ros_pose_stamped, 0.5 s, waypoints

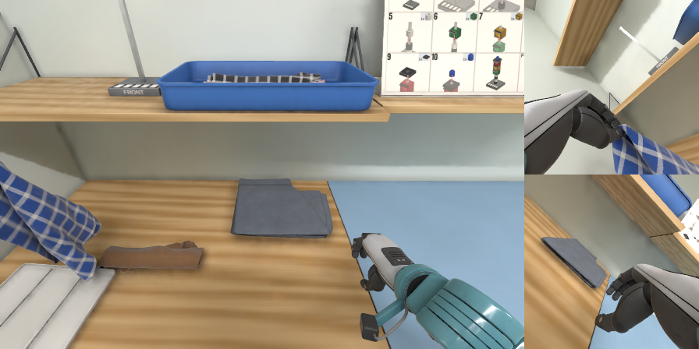R 463 -199 903, 35 0 -94, 94 0 35, 40, tips 15 20 125, 21 74 125, 4 74 125. L 489 439 1133, 66 28 -69, -64 -27 -72, 0, tips 16 -41 123, 21 -55 125, 4 -56 124. Base. Head 0 34. Camera 182 0 1321, 83 0 -57, 0 -100 0
right_pose: {position: {x: 0.4633, y: -0.1993, z: 0.9032}, orientation: {x: 0.696, y: 0.696, z: 0.126, w: 0.124}}
right_gripper: {position: 0.0397}
right_thumb: {thumb_x: 0.0155, thumb_y: 0.0196, thumb_z: 0.1248}
right_index: {index_x: 0.0213, index_y: 0.0741, index_z: 0.1253}
right_middle: {middle_x: 0.0041, middle_y: 0.0743, middle_z: 0.1251}
left_pose: {position: {x: 0.4890, y: 0.4388, z: 1.1326}, orientation: {x: -0.768, y: 0.507, z: -0.217, w: 0.326}}
left_gripper: {position: 0.0000}
left_thumb: {thumb_x: 0.0159, thumb_y: -0.0407, thumb_z: 0.1232}
left_index: {index_x: 0.0213, index_y: -0.0545, index_z: 0.1250}
left_middle: {middle_x: 0.0044, middle_y: -0.0560, middle_z: 0.1241}
base: {forward: 0.0000, left: 0.0000, turn_left: 0.000}
head: {pan: 0.001, tilt: 0.600}

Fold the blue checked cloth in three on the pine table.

right_pose: {position: {x: 0.4623, y: -0.1993, z: 0.9032}, orientation: {x: 0.696, y: 0.696, z: 0.126, w: 0.124}}
right_gripper: {position: 0.0395}
right_thumb: {thumb_x: 0.0156, thumb_y: 0.0196, thumb_z: 0.1248}
right_index: {index_x: 0.0213, index_y: 0.0745, index_z: 0.1250}
right_middle: {middle_x: 0.0041, middle_y: 0.0739, middle_z: 0.1249}
left_pose: {position: {x: 0.4880, y: 0.4390, z: 1.1328}, orientation: {x: -0.768, y: 0.507, z: -0.217, w: 0.326}}
left_thumb: {thumb_x: 0.0163, thumb_y: -0.0471, thumb_z: 0.1210}
left_index: {index_x: 0.0205, index_y: -0.0490, index_z: 0.1228}
left_middle: {middle_x: 0.0045, middle_y: -0.0556, middle_z: 0.1242}
base: {forward: -0.1363, left: 0.0013, turn_left: -0.003}
head: {pan: 0.003, tilt: 0.600}
